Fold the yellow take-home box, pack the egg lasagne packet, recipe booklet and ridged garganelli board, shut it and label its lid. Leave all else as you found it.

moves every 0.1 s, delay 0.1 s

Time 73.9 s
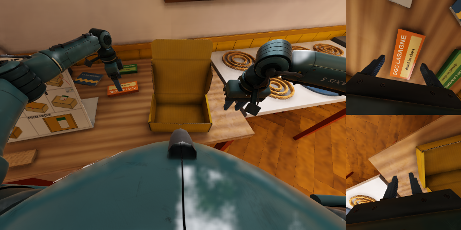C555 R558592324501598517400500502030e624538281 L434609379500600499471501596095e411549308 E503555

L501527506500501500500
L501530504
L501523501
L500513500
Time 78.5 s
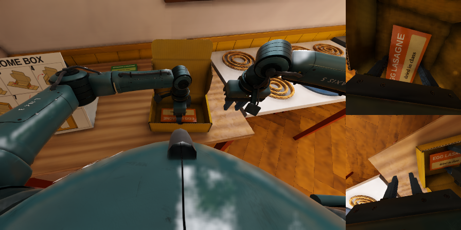C555 R558592324501598517400500502030e624538281 L510620335500600499500501600083e438558314 E503555

hold
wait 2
R491484500 L500480500
R483469500 L499460500
R479461501 L498450497
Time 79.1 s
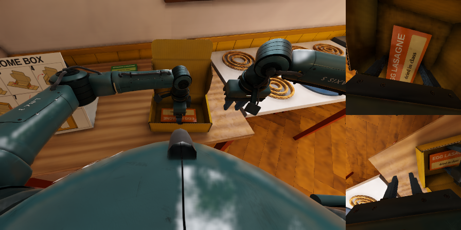C555 R556590324501598517400500502030e624537282 L510618334500600499500501600085e438557314 E503555

R479462501 L495454491
R479462501 L489465479e484482501
R480462501 L482478467
R479462501 L478488460
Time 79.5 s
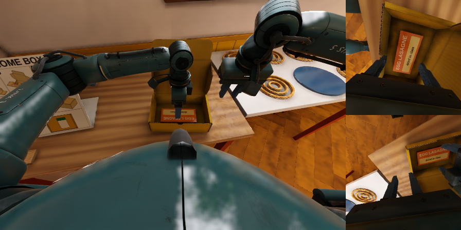C555 R548574325501598518400500502030e617530290 L508599330500600500501500600085e434549316 E503555

R481465500e481478513 L477494458
R488478500 L477496457
L478497459
L486499473
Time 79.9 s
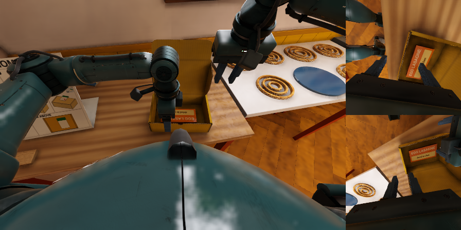C555 R540560325501598518400501502030e610523295 L498596313500600500500500600085e423548313 E503555

hold
hold
hold
hold
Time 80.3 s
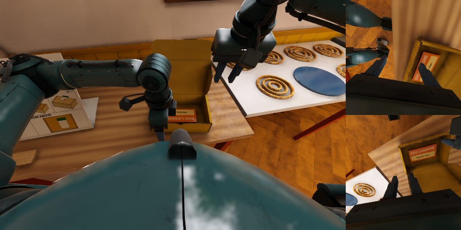C555 R540560325501598517400500502030e610523295 L495595306500600500500500600085e420549312 E503555

hold
L500500500
R500499500
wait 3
B500500502
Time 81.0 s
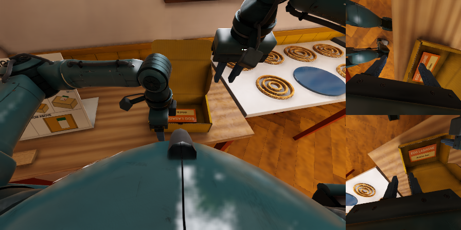C555 R540560325501598517400500502030e610523295 L495595306500600499500501600085e420549312 E503555

B501502507
B503504515
B504507523
B505509532
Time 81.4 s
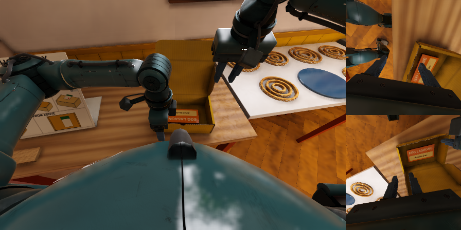C555 R540560325500598518400500502030e611523294 L495595306500600499500501600085e421549313 E503555

B506512539
B508513546
B509515553
B509517560
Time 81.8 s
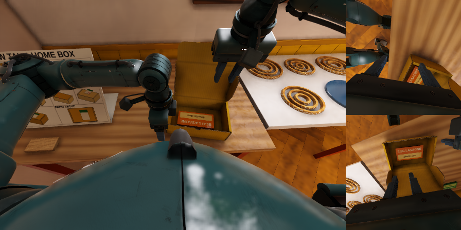C555 R540560325501598518400500502030e612523292 L495595306500600499500501600085e423549313 E503555

R500500500 B510519565
B511520570
B512522574
B512523578
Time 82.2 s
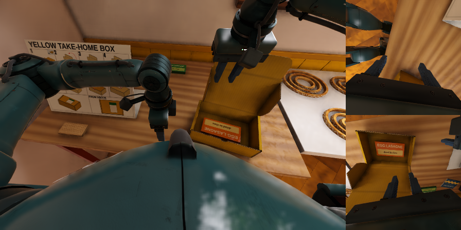C555 R540560325501598517400500502030e613523291 L495595306500600499500501600085e424549314 E503555

B512524581
B512524583
B513524584
B513524585
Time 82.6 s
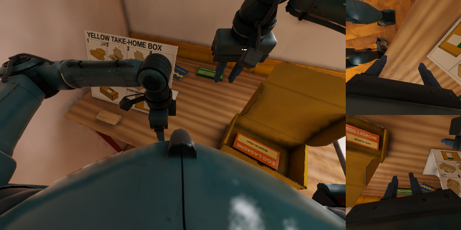C555 R540560325501598517400500502030e613523291 L495595306500600499500501600085e424549314 E503555

B513525585
B512525584
B512524582
B512523579
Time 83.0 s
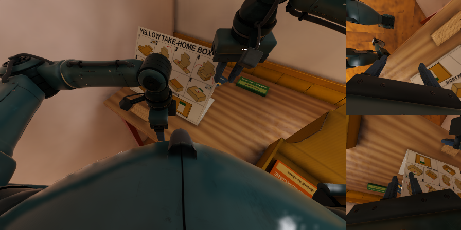C555 R540560325501598517400500502030e613523291 L495595306500600499500501600085e424549314 E503555

B512522576
B511521571
B510519566
B510517562
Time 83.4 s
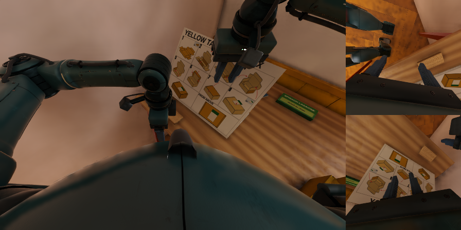C555 R540560325501598517400500502030e613523292 L495595306500600499500501600085e423549313 E503555

B509516556
B508514549
B506512542
B505510534
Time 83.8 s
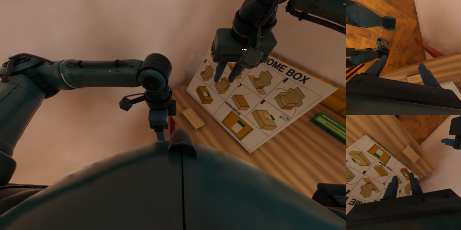C555 R540560325501598517400500502030e612523293 L495595306500600499500501600085e422549313 E503555

B504508526
B504505518
B502502511
hold
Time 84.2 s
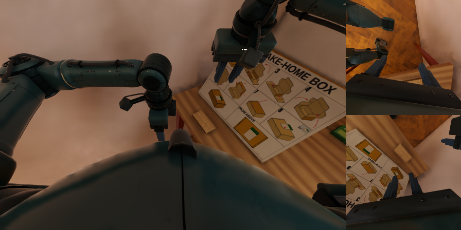C555 R540560325501598517400500502030e611523294 L495595306500600499500501600085e421549312 E503555

hold
hold
hold
E499499
E484493
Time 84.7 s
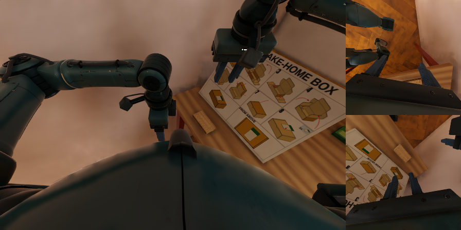C555 R540560325501598518400500502030e610523295 L495595306500600499500501600085e420549312 E503555

E457481
E422465
E392451
E374443
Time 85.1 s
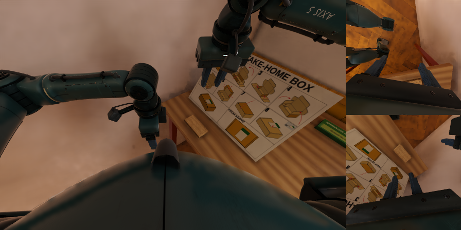C551 R527561328498598517401500487030e600524309 L484596303500600499486501599085e410550298 E495551

E372442
E387449
E416462
hold
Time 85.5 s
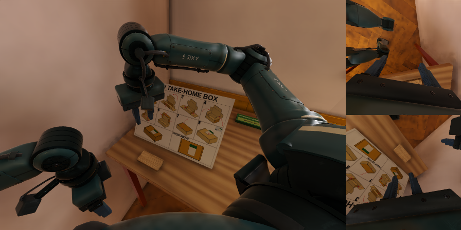C537 R475566324490598514421500439030e549528344 L451601280500600499438501579085e389555239 E465537

hold
hold
hold
hold
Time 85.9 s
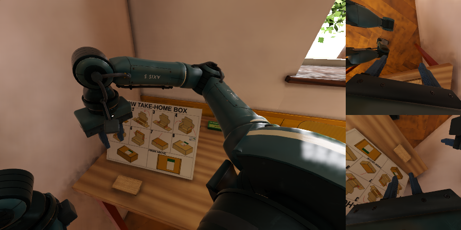C533 R460568317487598512432500427030e529530349 L444603270501600500426501567085e389556219 E455533

hold
hold
R510496518498513501540 L514500486
R520491536497526502540 L527500473
R527488546496532502540 L534499467
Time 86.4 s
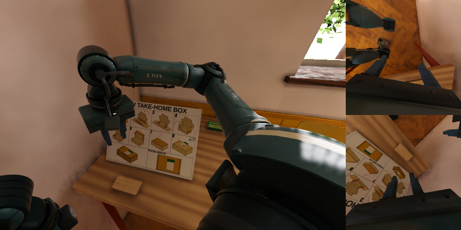C533 R463567322488599512423499436037e531530349 L448603266501600500426501567085e390557219 E455533

R528487547496532502540 L534499467
R529487548496532501540 L533500467
R530486549497532501540 L531500469e509500519
R531486550497532502540 L520500481e505494514
